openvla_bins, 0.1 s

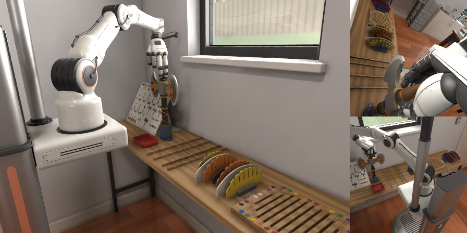R -66 -230 1385, 4 95 29, 6 29 -96, 28, tips 21 40 176, 35 89 178, 9 90 179, -15 61 79, -31 59 72. Base. Camera 555, -4 -96 -29

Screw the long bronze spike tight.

128 128 128 128 128 128 60 128 126 128 128 130 128 128 130 128 128 128 128 128 128 128 128 128 128
